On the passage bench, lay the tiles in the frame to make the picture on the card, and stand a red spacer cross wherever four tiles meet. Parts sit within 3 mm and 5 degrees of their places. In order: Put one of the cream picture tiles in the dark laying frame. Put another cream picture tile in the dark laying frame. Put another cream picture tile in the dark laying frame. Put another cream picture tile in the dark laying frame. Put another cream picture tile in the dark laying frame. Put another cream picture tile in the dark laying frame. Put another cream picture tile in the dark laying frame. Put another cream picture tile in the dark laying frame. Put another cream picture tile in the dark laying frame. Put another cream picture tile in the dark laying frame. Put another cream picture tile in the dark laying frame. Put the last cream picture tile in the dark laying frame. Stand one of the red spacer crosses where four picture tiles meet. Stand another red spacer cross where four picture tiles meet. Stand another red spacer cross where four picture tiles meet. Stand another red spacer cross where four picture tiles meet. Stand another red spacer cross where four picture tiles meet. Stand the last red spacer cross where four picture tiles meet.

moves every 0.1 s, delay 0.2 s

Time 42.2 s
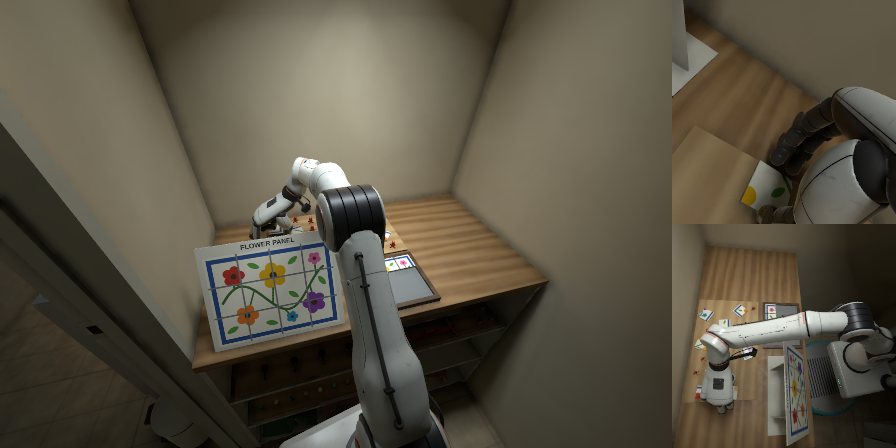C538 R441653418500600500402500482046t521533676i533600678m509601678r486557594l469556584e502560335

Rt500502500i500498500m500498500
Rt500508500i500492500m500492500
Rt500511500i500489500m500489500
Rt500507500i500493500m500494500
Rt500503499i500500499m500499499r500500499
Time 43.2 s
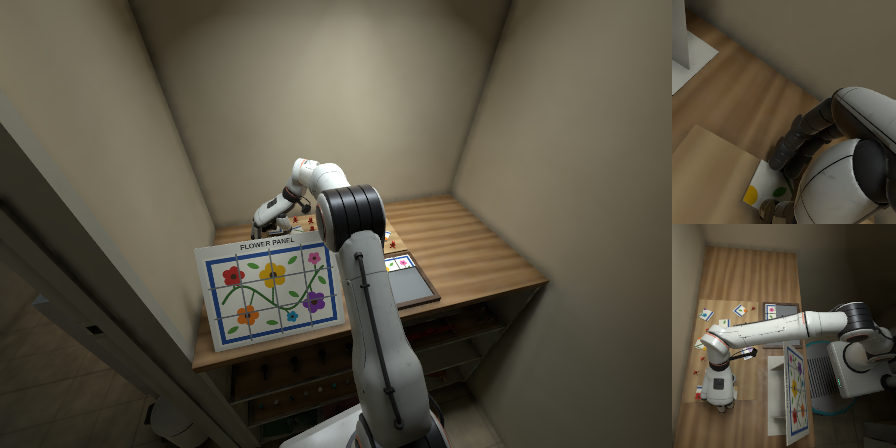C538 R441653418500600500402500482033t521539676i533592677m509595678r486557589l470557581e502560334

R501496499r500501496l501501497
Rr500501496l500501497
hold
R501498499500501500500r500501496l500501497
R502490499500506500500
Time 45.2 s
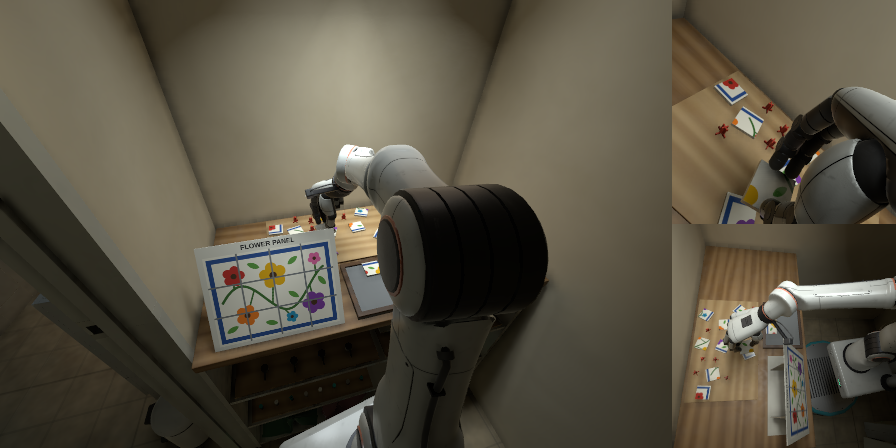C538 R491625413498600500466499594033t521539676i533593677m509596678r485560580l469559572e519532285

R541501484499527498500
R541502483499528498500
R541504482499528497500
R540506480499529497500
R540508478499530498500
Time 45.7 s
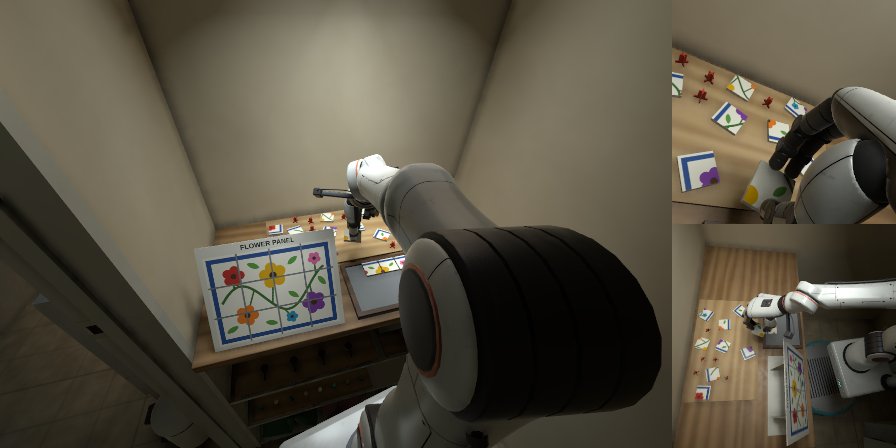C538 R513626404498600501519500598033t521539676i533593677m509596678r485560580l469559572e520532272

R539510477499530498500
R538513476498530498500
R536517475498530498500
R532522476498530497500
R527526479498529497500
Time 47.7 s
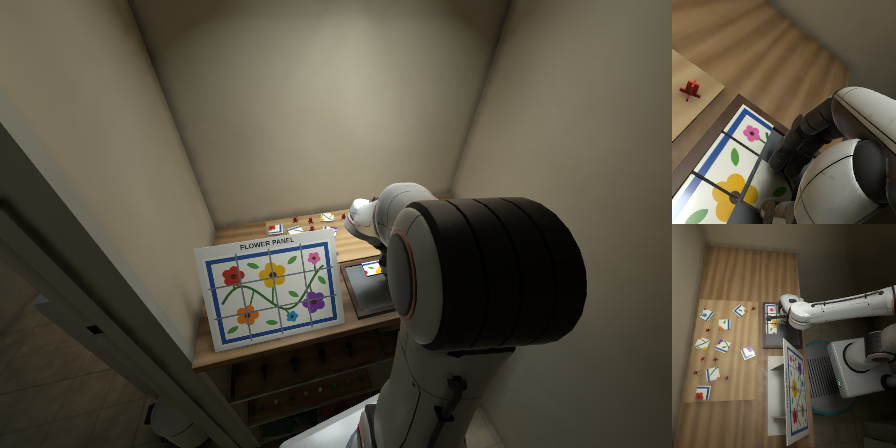C538 R544652383500600500596500526033t521539676i533593677m509596678r485560580l469559572e519532282

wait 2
Rt501507499m500496499l500500501
Rt501502500i500502500m500499499r500500504l501499502
Rt500496500i501506500m500503499r500497512l501497506
Rt500494501i501507501m500504500r500499508l501497510
Rt500493500m500504500r500499504l501498508
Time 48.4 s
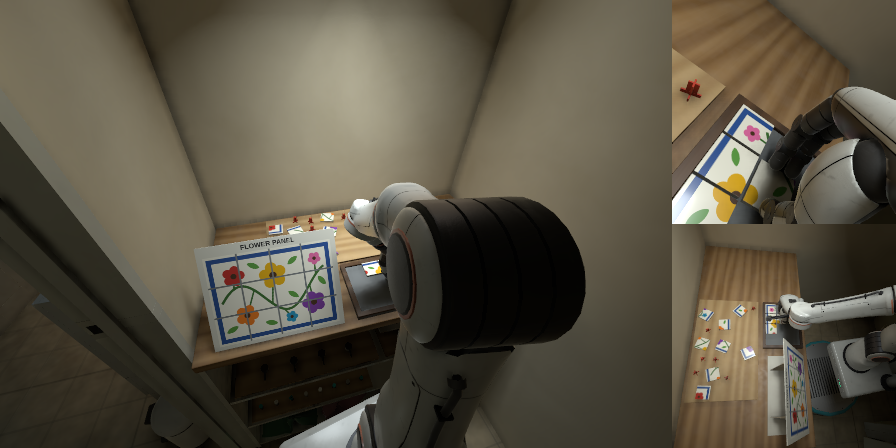C538 R544652383500600500596500527035t521539676i533595677m509596678r486559585l469558575e519532283

Rt500497500r500500503l501499505
Rt500499500
Rr500500503l501500502
Rr500499502
hold
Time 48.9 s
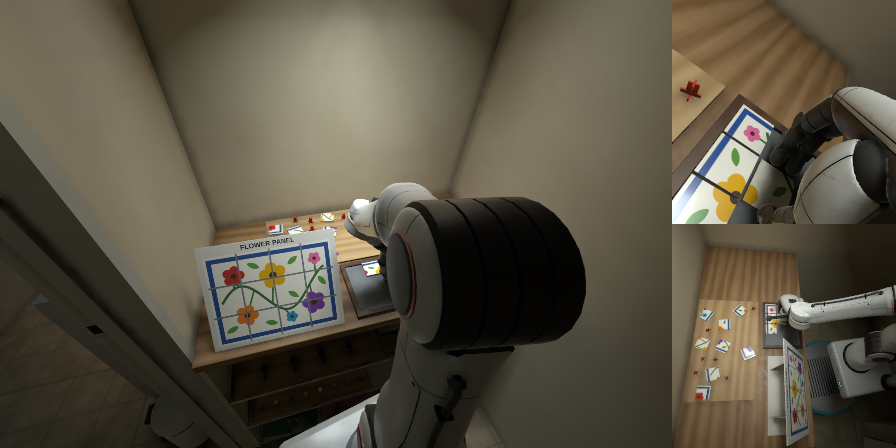C538 R544652383500600500596500527046t521533677i534600678m509600678r486558593l470555585e519532283

hold
R500493499
R499487500500499500500
R496481505500495500500
R490479511500491500500
R479479523500486500500
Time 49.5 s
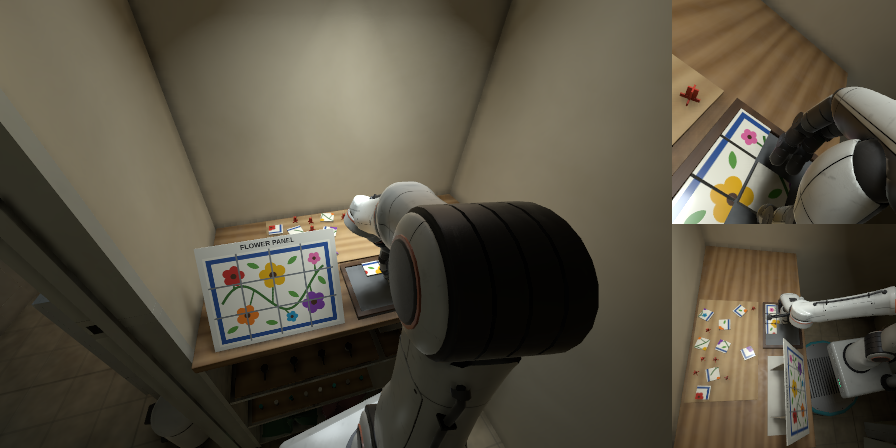C538 R543647384500600500595500530046t521533677i534600678m509600678r486557594l470555585e519532280

R468482535500482500500
R462487543500479500500
R458492547500477501500
R456495548501476501500
R457497548501476501500
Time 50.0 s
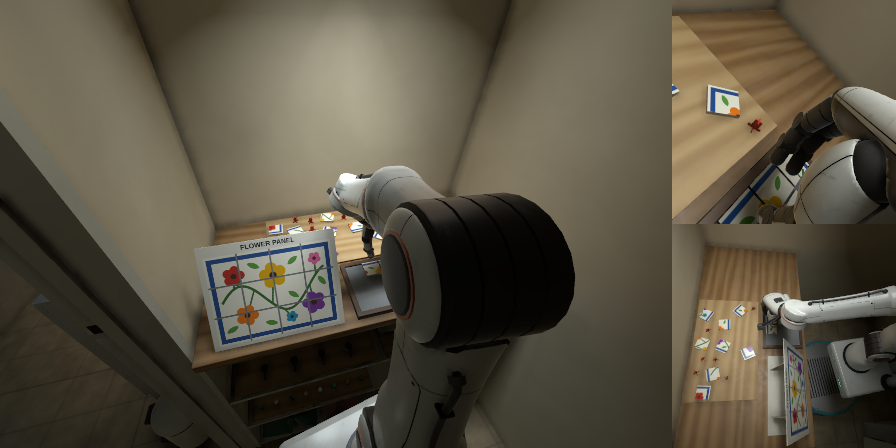C538 R525638404501600499579500561046t521533677i534600678m509600678r486557594l470555585e518533287

R457500549501475501500
R458503548502475502500
R458505547502476502500
R460508544502477502500
R466512538502479502500
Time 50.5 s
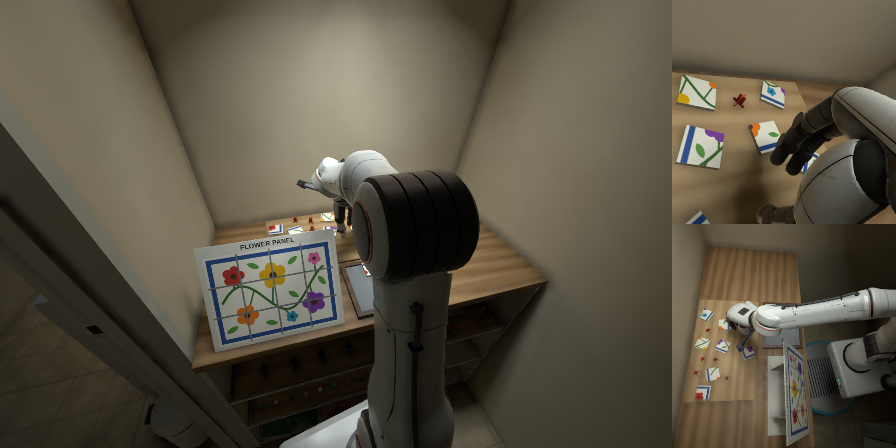C538 R501639430501600498543501590046t521533677i534600678m509600678r486557594l470555585e513538305

R476515528502483502500
R486514516502488502500
R494513508502491501500
R500507502
hold
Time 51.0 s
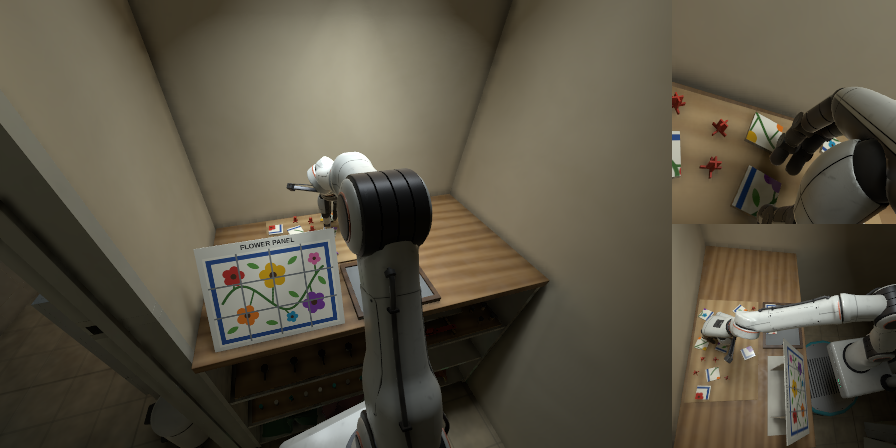C538 R489646444501600499515501599046t521533677i534600678m509600678r486557594l470555585e510544317

R501500499
R500500499501500501500
hold
R501499499
hold
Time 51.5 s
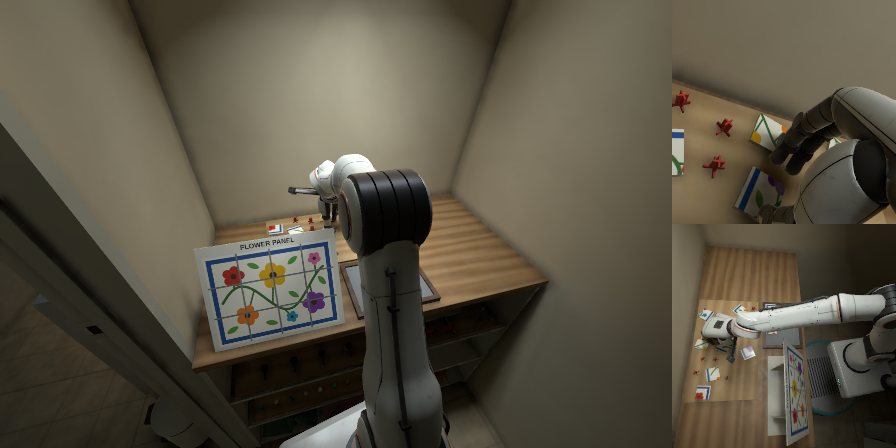C538 R489648444500600500514500599046t521533677i534600678m509600678r486557594l470555585e510544317

hold
R500505499500499500500
R499510499
R500512499500499500500
R500509499
R500506499
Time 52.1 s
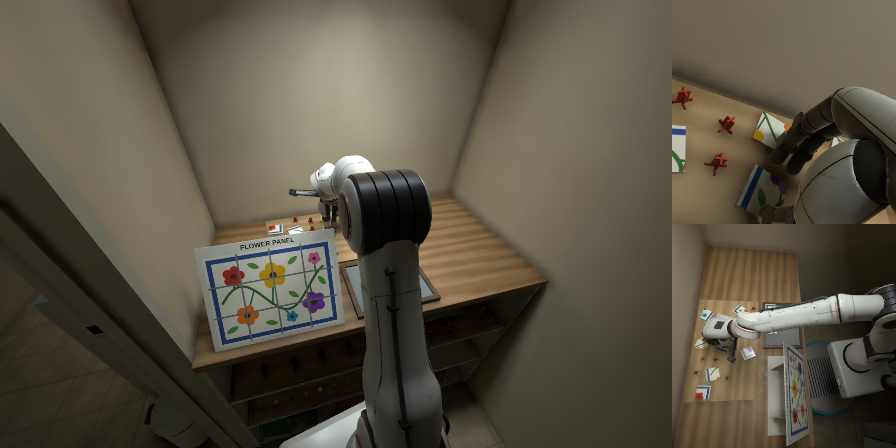C538 R489651444500600500513500599046t521533677i534600678m509600678r486557594l470555585e510545318

R500503500
hold
R501500499
Rt500503500i500496500m500498500
Rt500509500i500490500m500492500
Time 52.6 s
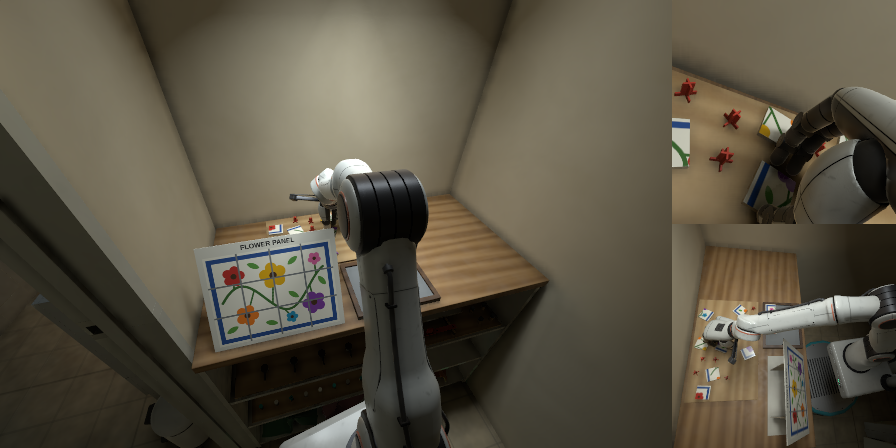C538 R489653444500600500512500599046t521533677i534600678m509600678r486557594l470555585e510545319

Rt500512500i500488500m500489501
Rt500506500i500493500m500490501
Rt500502499i499498499m500499499
Rt501506498i499498499m500498498r500500499l500500498
R500500499t501511497i499496498m500497497r500500496l501500496
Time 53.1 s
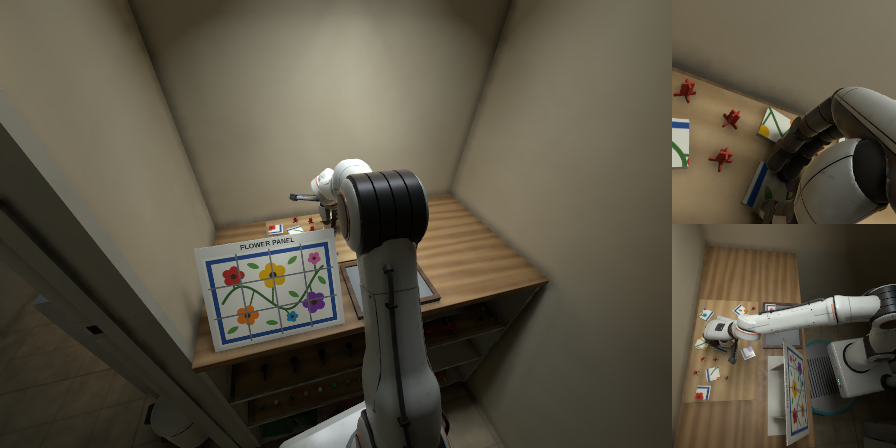C538 R489653444500600500512500599032t521538678i534590679m509593680r486557594l470555585e510545319

Rt501512497r500500496
R500499499m500495498r500500496l501501496
R500494499r500500496l501501496
R500489499r500501496
Rr500501496l500501497
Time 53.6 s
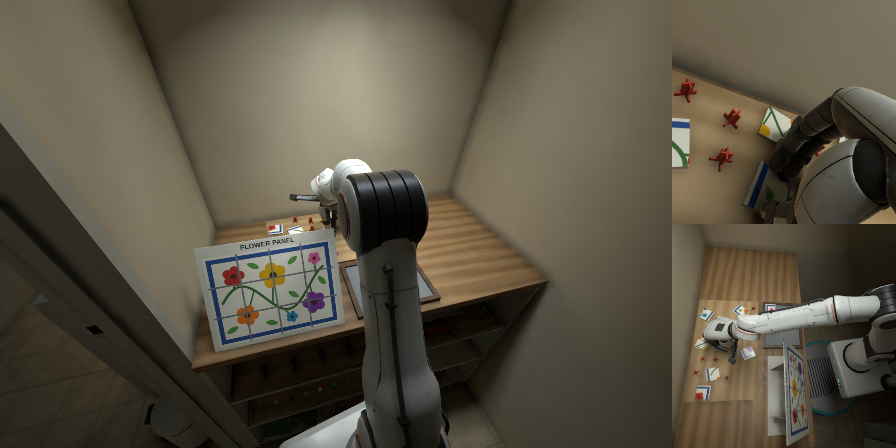C538 R489653444500600500512500599032t520539677i534590678m509595678r486557589l470556580e510545318

R501496499r500501496l500501497
hold
Rr500501496l500501497
R500498499500501500500
R502492498500506500500
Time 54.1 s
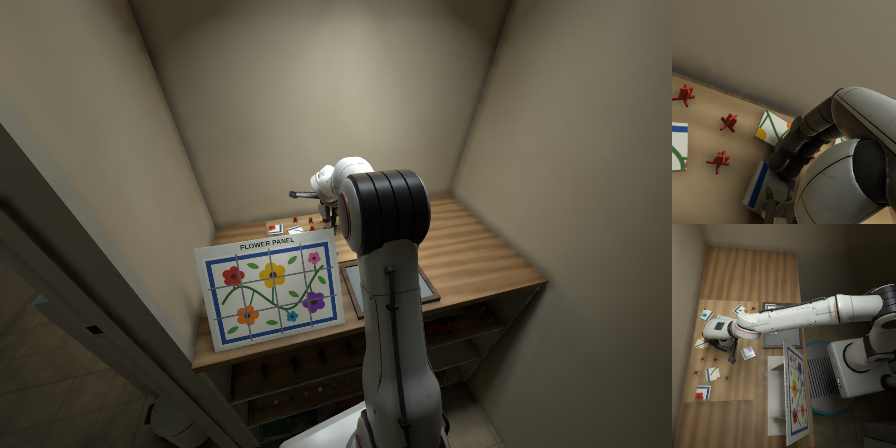C538 R489651444500600500512500599032t520539677i534590678m509595678r486558583l470558575e510544318

R504486496500512500500r499502499l500501499
R510482491500517500500
R517482486500522500500
R522483481500526500500
R525487478499528499500
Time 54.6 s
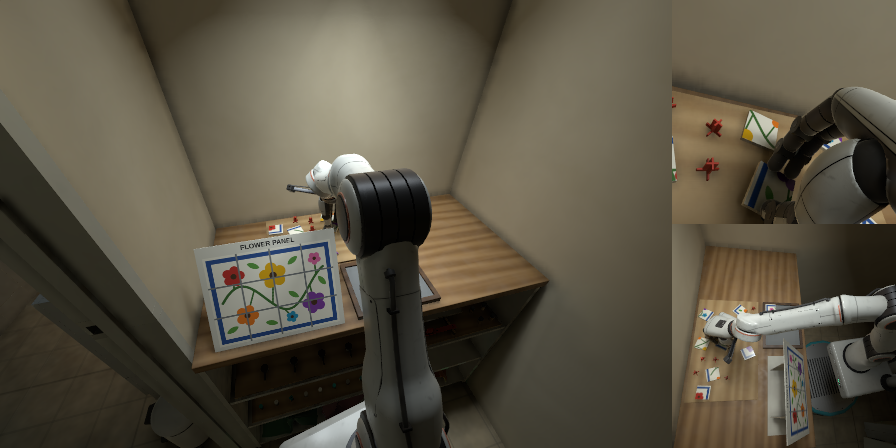C538 R492645441499600500533500594032t520539677i534590678m509595678r486560580l469559573e510542313

R527490477499529499500
R528493477499529499500
R528494477499529499500
R528496476498530499500
R528497476498530499500
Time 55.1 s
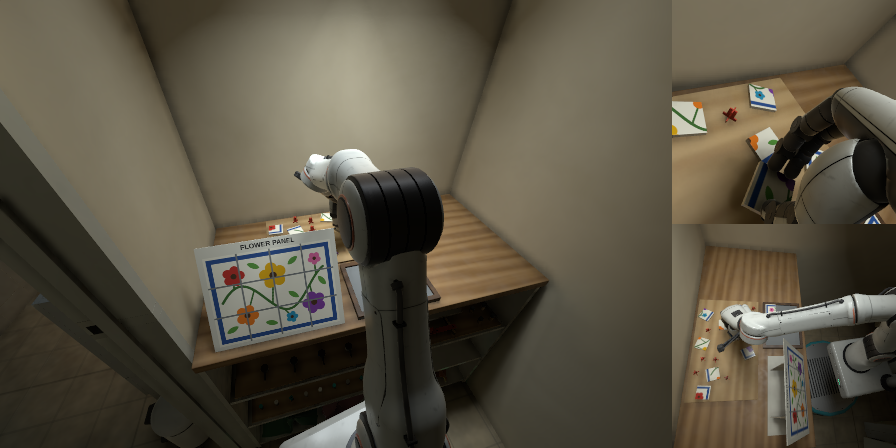C538 R506639430499600501577500564032t520539677i534590678m509595678r486560580l469559573e510540309

R529498475498530499500
R529498475498530499500
R529499476498530499500
R529500476499530499500
R529501476499530500500
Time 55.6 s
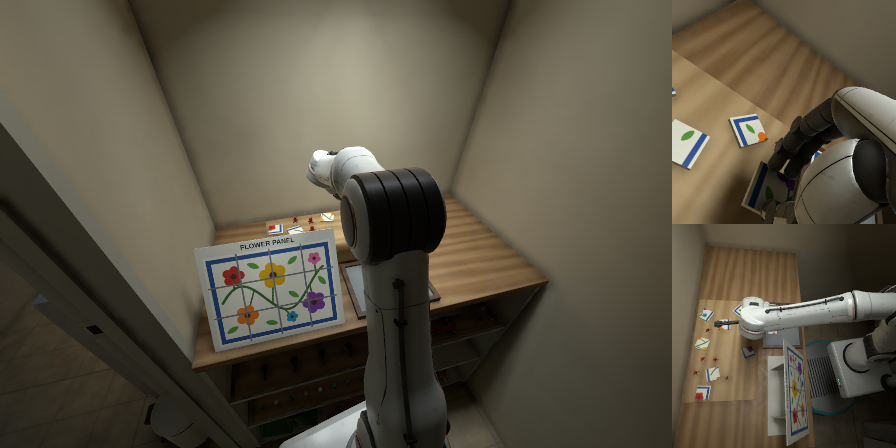C538 R521637417499600501599501512032t520539677i534590678m509595678r486560580l469559573e512541311

R528501476498529500500
R529502475498530500500
R529503476498530500500
R529504475498531500500
R528506476499530500500
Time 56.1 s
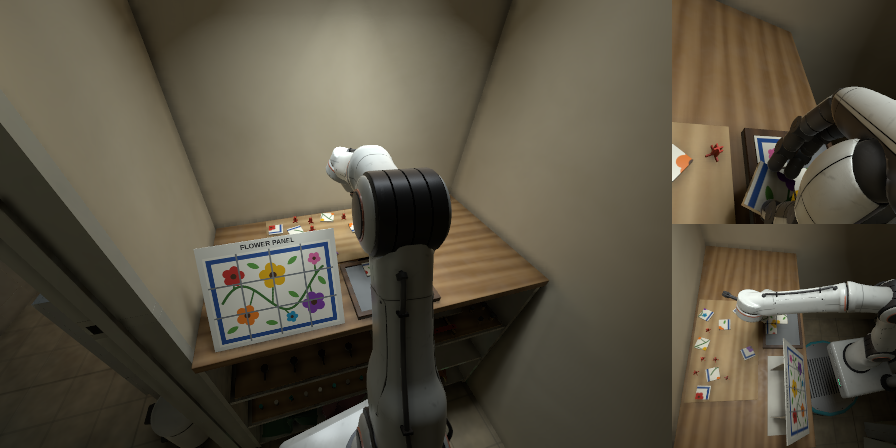C538 R537638404499600501590501457032t520539677i534590678m509595678r486560580l469559573e516543315

R528506476499530500500
R528508476499530500500
R526511479499529500500
R521513482498526500500
R514513487499521500500
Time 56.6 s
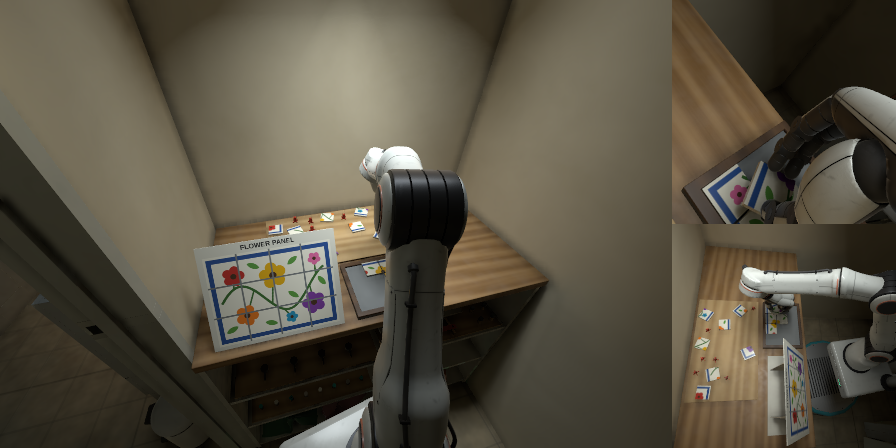C538 R552642392500600501553501415032t520539677i534590678m509595678r486560580l469559573e524545319

R507512493499515500500
R503509497499510500500
R501504498500506500500
hold
hold
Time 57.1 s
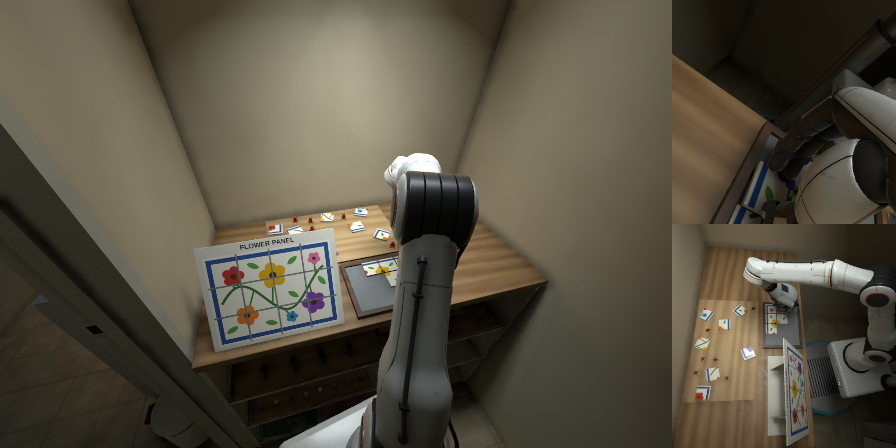C538 R557648387500600500523500403032t520539677i534590678m509595678r486560580l469559573e529548323

R500499499
hold
R499501498
R499503496
R499505496
R500505498
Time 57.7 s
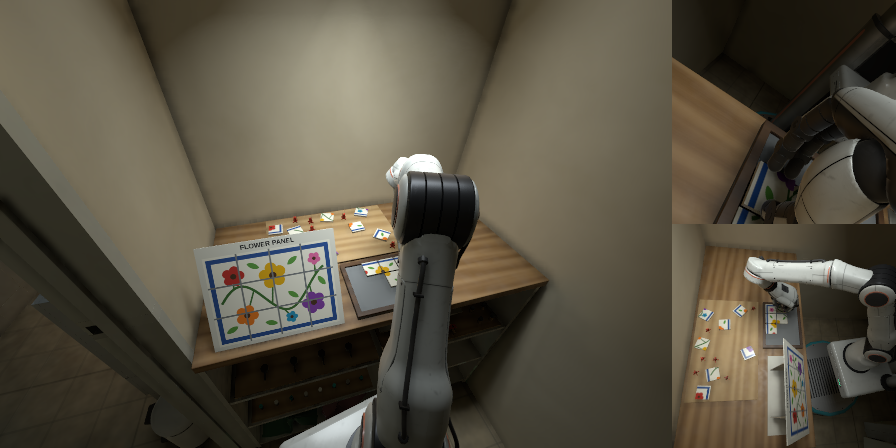C538 R557649387500600500522500403032t520539677i534590678m509595678r486560580l469559573e529548323

R500504499
hold
R501500500
hold
hold
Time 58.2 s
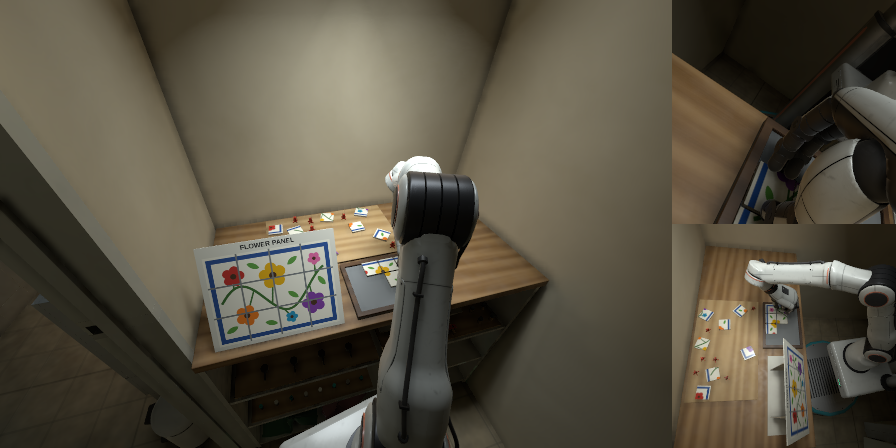C538 R557651386500600500522500403032t520539677i534590678m509595678r486560580l469559573e529548323

hold
Rt502509498i499496499m500496498l500500501
Rt502503499i500501500m500499499r500498503l501498505
Rt502497500i500507500m500504499r500498509l502495507
Rt502494500i500509500m500505500r500498512l501497510
Rt501493500i500508500m500505500
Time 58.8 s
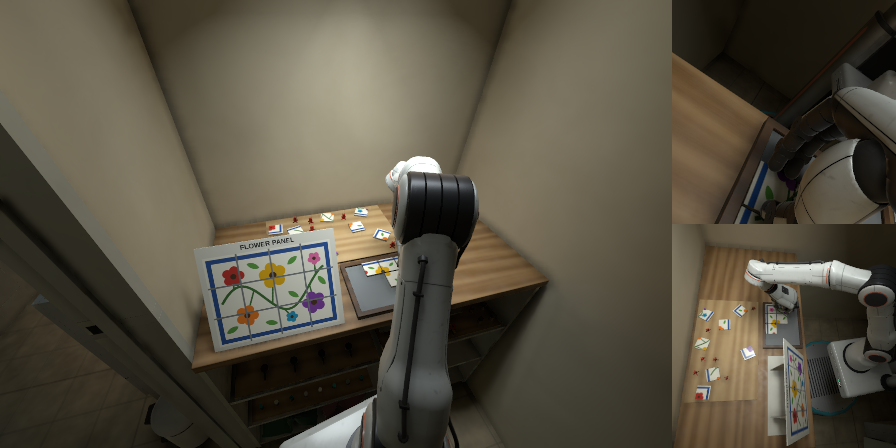C538 R557651387500600500522500403034t521539676i533592678m509596678r486558584l469557577e529548323

Rt500496500m500502500r500499504
Ri500501500r500500502
hold
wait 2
R500493499
R500487499
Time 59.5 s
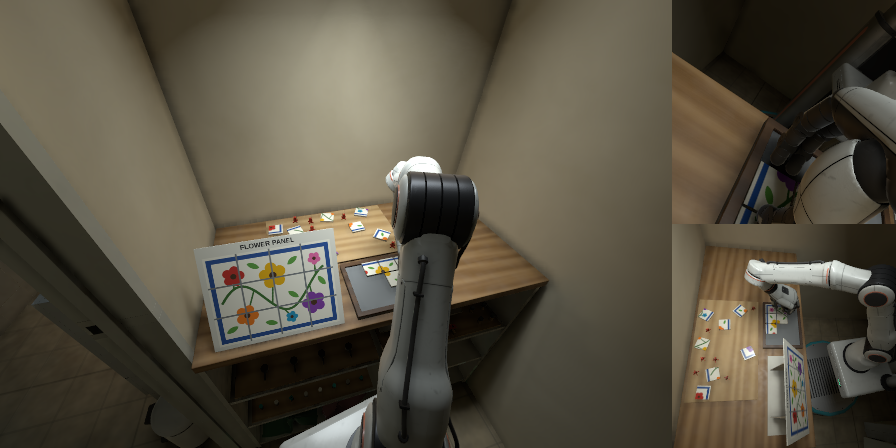C538 R557651387500600500522500403046t521532676i533600678m509600678r486557594l469556584e529548323

R500487499500495500500
R500490500500488500500
R498490503500482500500
R498488505500478499500
R497489508500474499500
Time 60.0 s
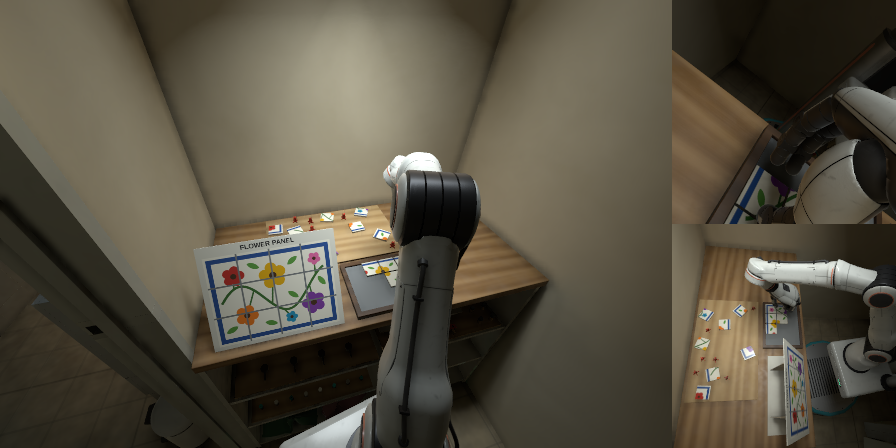C538 R557645387499600500539500408046t521532676i533600678m509600678r486557594l469556584e527545320

R495490511500471500500
R494491513500470500500
R495491514501470499500
R495493514501470499500
R495495514501470499500
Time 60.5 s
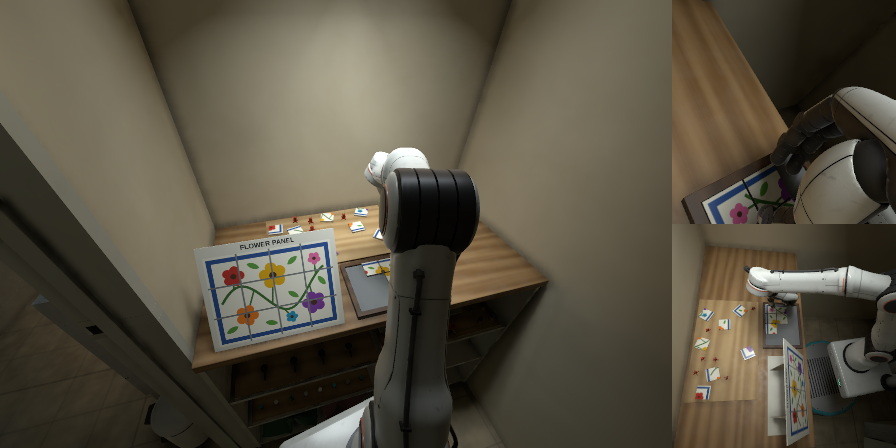C538 R555640394499600500581500441046t521532676i533600678m509600678r486557594l469556584e522541312

R495495514501470500500
R494495514501470500500
R494496514501470500500
R495497515501470500500
R495497515501471500500
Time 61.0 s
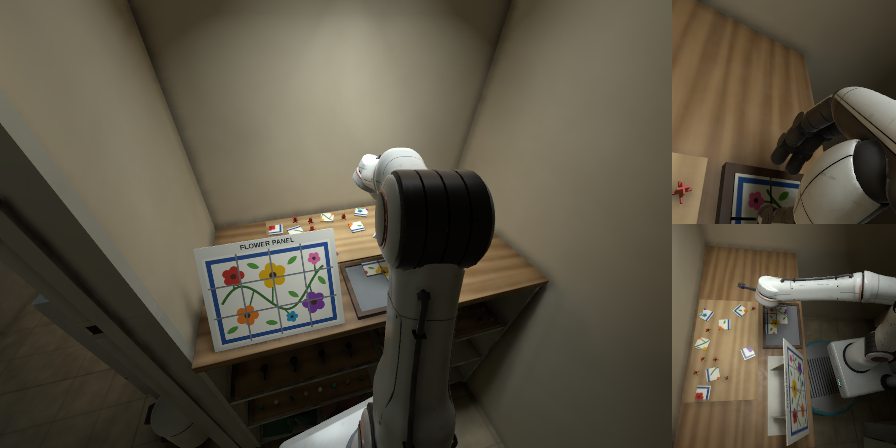C538 R552638402500600499600500496046t521532676i533600678m509600678r486557594l469556584e520537303

R495498515502470500500
R495498514502470500500
R495498514502470500500
R495498515502470501500
R496499515501470501500
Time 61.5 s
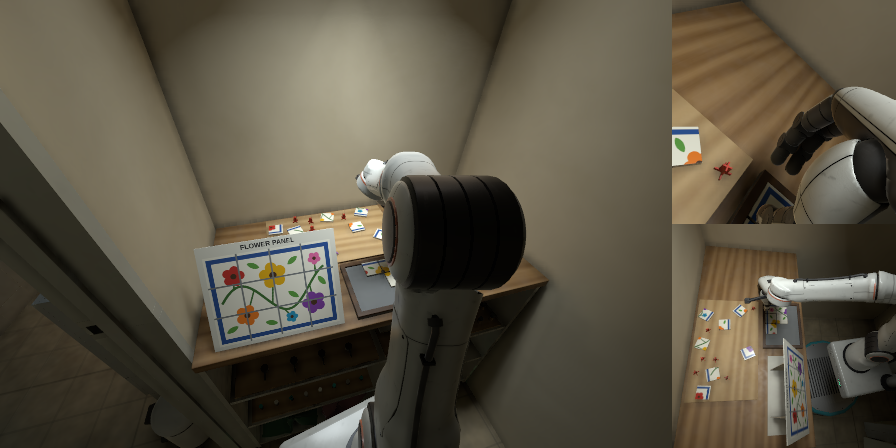C538 R549638411501600499586500552046t521532676i533600678m509600678r486557594l469556584e520534294

R496499515501470501500
R495500514502471501500
R496499513502475501500
R497499511502478501500
R498500510502480501500
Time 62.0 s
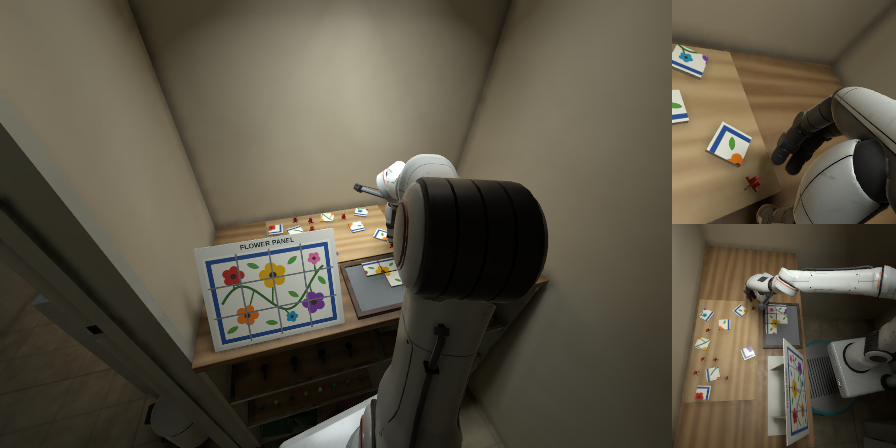C538 R546638419501600498545501589046t521532676i533600678m509600678r486557594l469556584e523534293

R498501510501481501500
R498501510501481501500
R497500510501481502500
R497501510501480502500
R497501510501479502500
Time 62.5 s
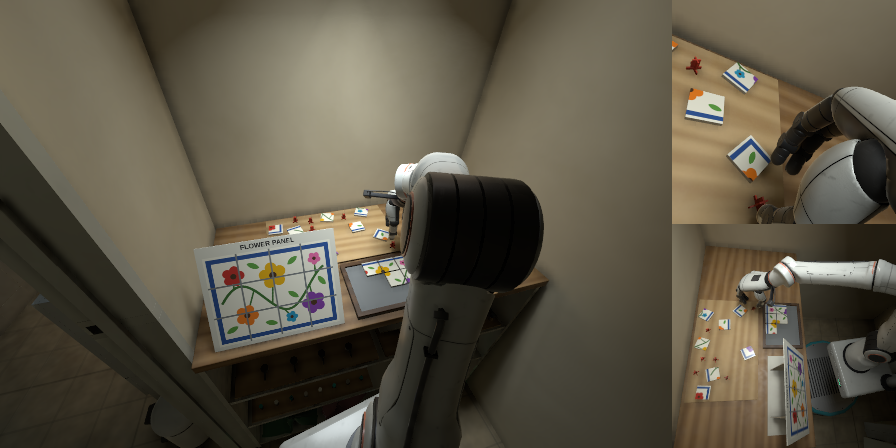C538 R544639425501600499509501600046t521532676i533600678m509600678r486557594l469556584e525536298

R497502511501479502500
R496502512501476501500
R495504513500473501500
R495505514500472502500
R496507514500471502500
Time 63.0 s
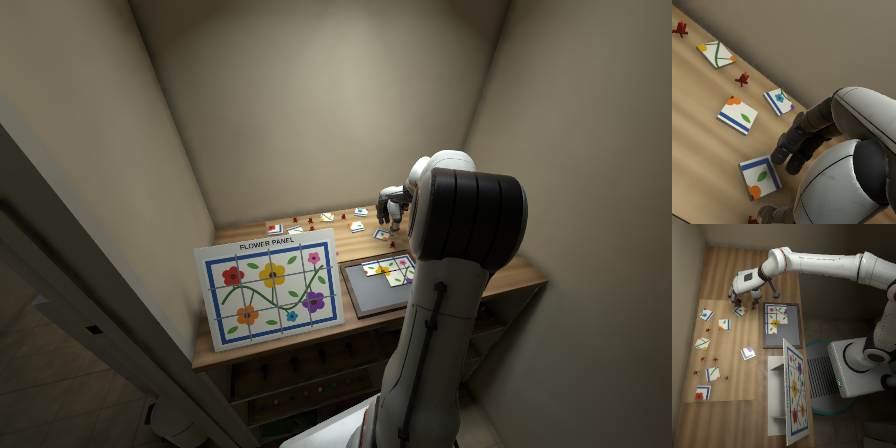C538 R542640432502600500464501593046t521532676i533600678m509600678r486557594l469556584e531540309

R496508512500471502500
R496509511500471502500
R498510507500474502500
R499509504499479502500
R500507501499485501500
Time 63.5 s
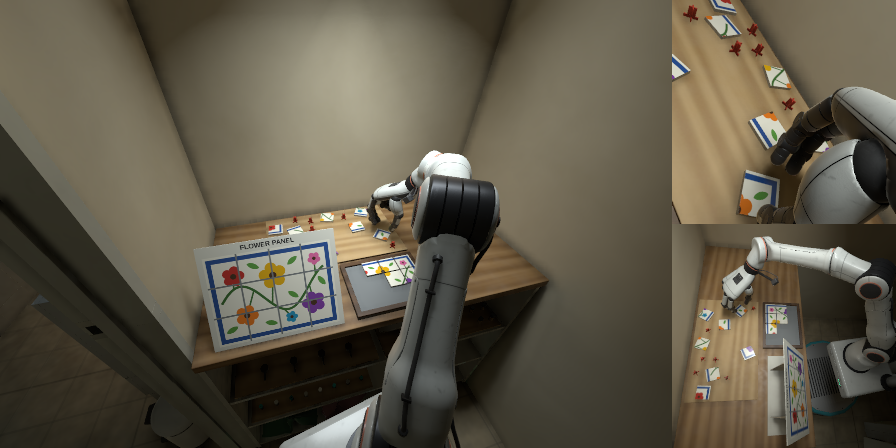C538 R540645438501600501420501560046t521532676i533600678m509600678r486557594l469556584e538553327

R500504500500489501500
R500501499500494501500
hold
hold
hold
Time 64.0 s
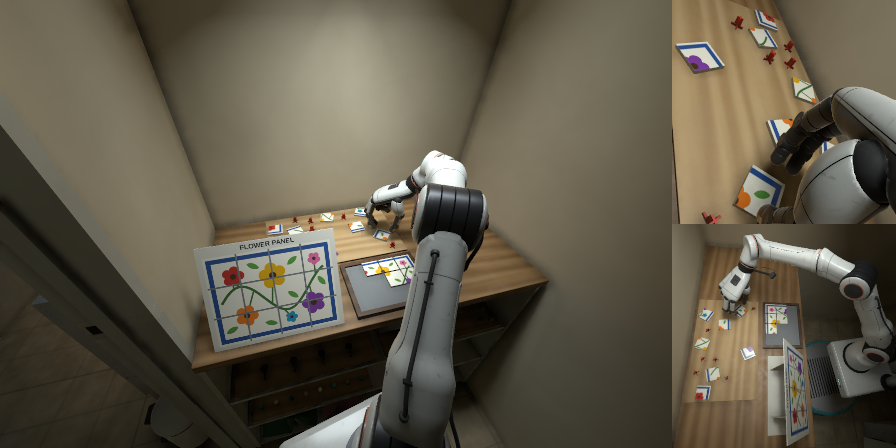C538 R540648439500600500410500545046t521532676i533600678m509600678r486557594l469556584e540559333

hold
R499505499
R499511499500499500500
R499512499
R500509499
R500506499
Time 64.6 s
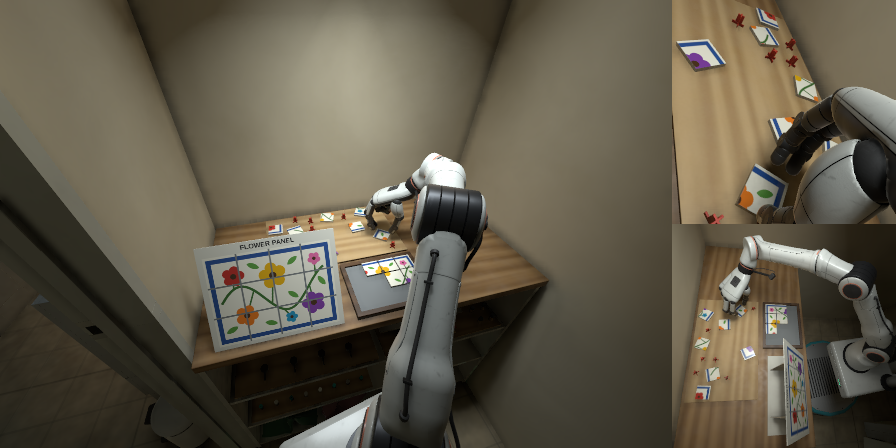C538 R539651439500600500410500544046t521532676i533600678m509600678r486557594l469556584e540560334

R500503499
hold
R499499499
Rt500503500i500498500m500498500
Rt500508500i500492500m500492500
Rt500512500i500488500m500489500
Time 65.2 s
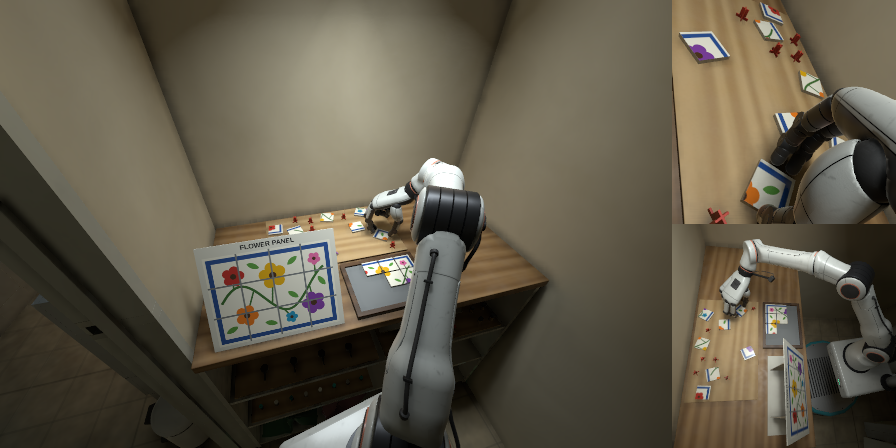C538 R539654439500600500410500544046t521532676i533600678m509600678r486557594l469556584e541560335

Rt500503500i500497500m500498500
Rt500502499m500500499r500500499l501500499
Rt500506498i500501499m500498498r500500496l501501496
Rt501508498i500499499m500497498
R500494499r500500496l501501496
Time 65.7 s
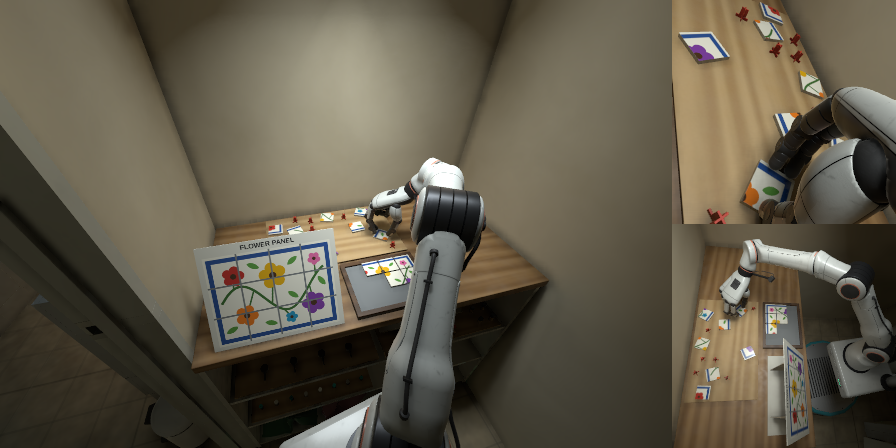C538 R539654439500600500410500544034t521539676i533593678m509595678r486557592l470556583e541560335

R500489498r500500496l501501497
R500490498r500501496l501501497
Rr500501496l500501497
Rr500501496l500501497
Rr500501496l500501497
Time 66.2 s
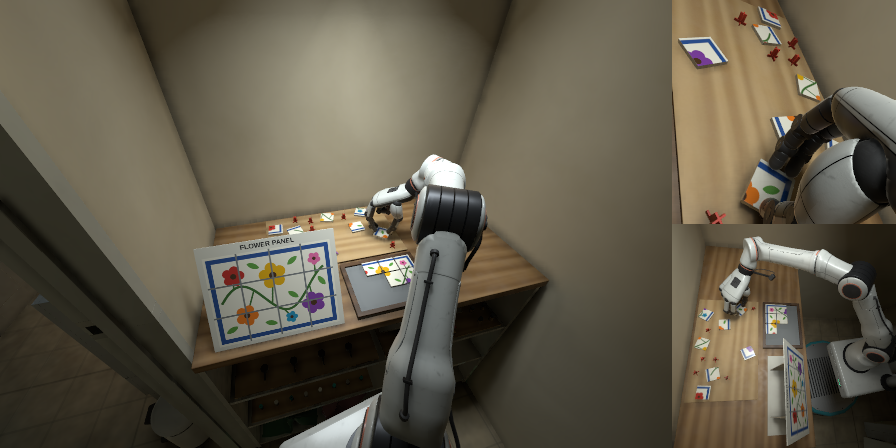C538 R539651439500600500410500544034t521539676i534593677m509596678r486558586l470558577e540560334

R499497499500501500500
R499493499500506500500r500501497l500501497
R499488498500512500500
R499482496500517500500r499502498
R499477494501522500500
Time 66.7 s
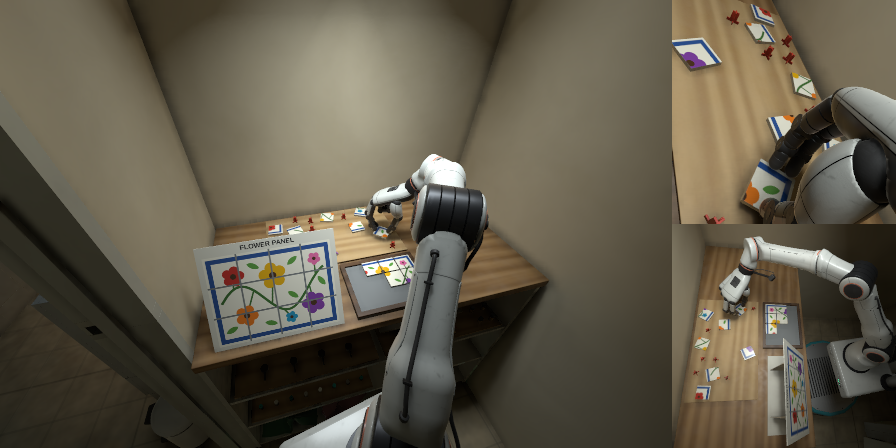C538 R539649439500600500415500552034t521539676i534593677m509596678r486559580l469560572e539557331

R497475490501526499500
R496474486501529499500
R495476483501530499500
R495478480501530499500
R494483480500527499500
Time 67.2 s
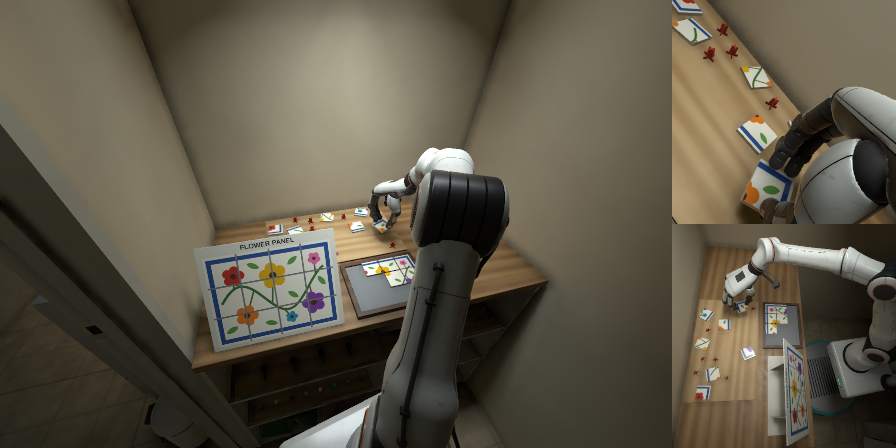C538 R538636434500600500451500587034t521539676i534593677m509596678r486560580l469560572e531542312

R494486480500525499500
R494489481500523499500
R495490482500521499500
R495492482499519498500
R495493482499519498500
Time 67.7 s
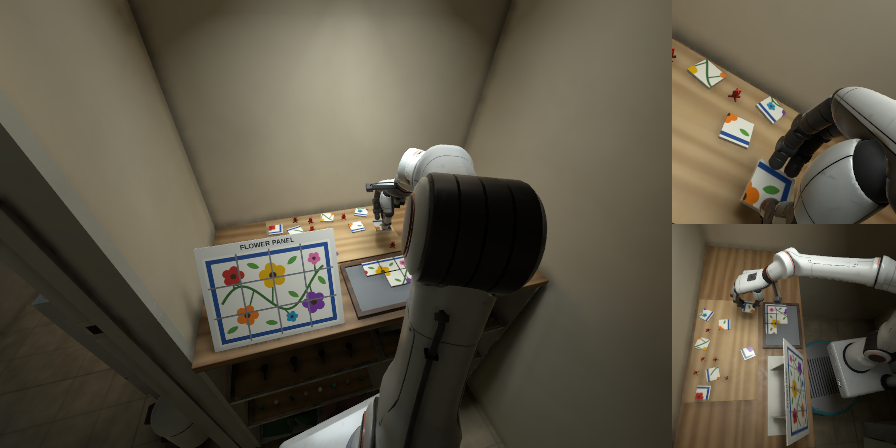C538 R535629424500600500497499600034t521539676i534593677m509596678r486560580l469560572e524534293

R495494482499520499500
R495494483499520499500
R495495482499521498500
R495495479499523498500
R494496477499524499500
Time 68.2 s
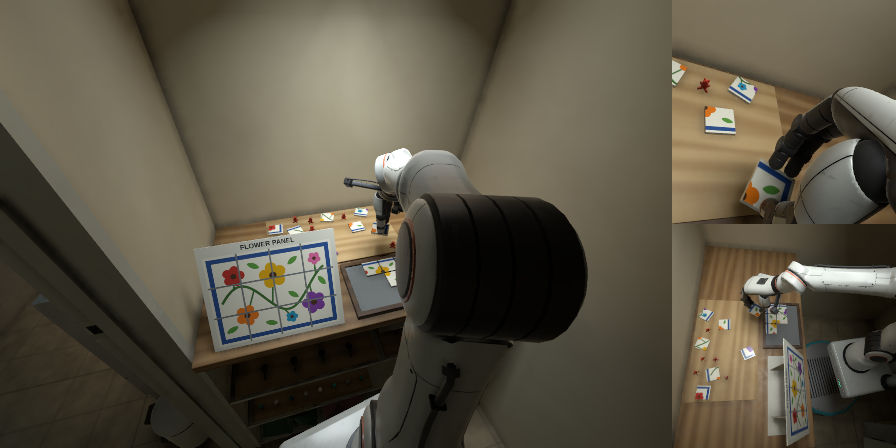C538 R532626414500600500535500594034t521540676i534593677m509596678r486560580l469560572e520532282

R494497476498527499500
R494498474498529498500
R493498474498530498500
R493499474498530499500
R493501474497530500500
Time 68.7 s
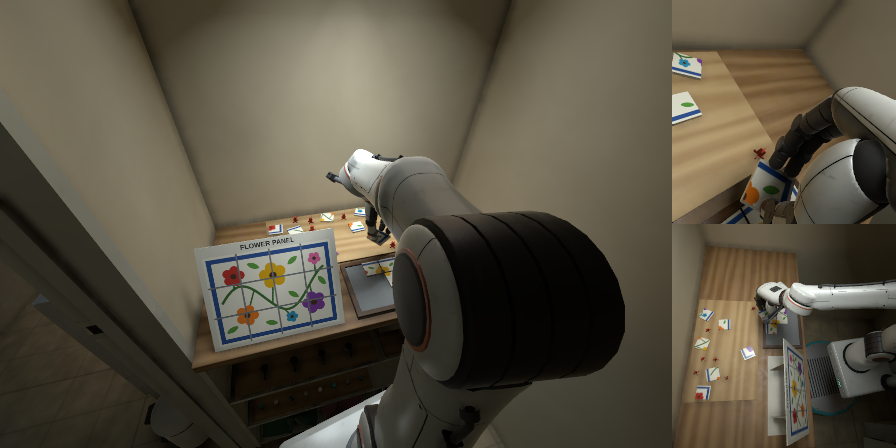C538 R529625401501600500578499563034t521540676i534593677m509596678r486560580l469560572e519532277

R493502473497530500500
R493503473497530500500
R493504473497530500500
R494506474497530500500
R494507474497530500500
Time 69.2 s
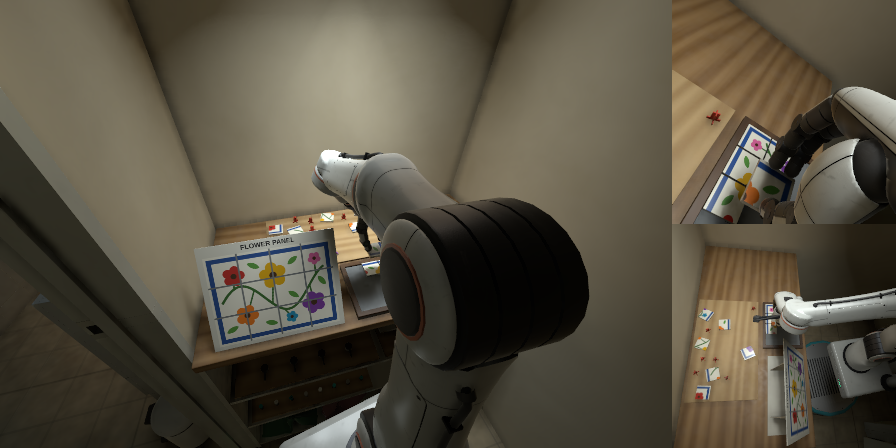C538 R525626386500600499599500511034t521540676i534593677m509596678r486560580l469560572e518532282

R494509474497531501500
R493510475497530501500
R494512475497530501500
R495514477498530501500
R495517479498530501500
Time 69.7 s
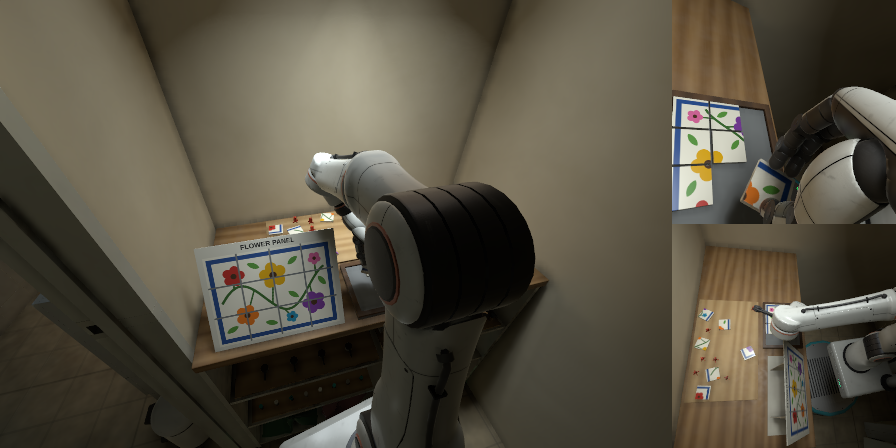C538 R522631372498600498589501455034t521540676i534593677m509596678r486560580l469560572e516533289

R495519481498530501500
R496521484498530501500
R498522488498530501500
R499520493499526501500
R500516496499520501500
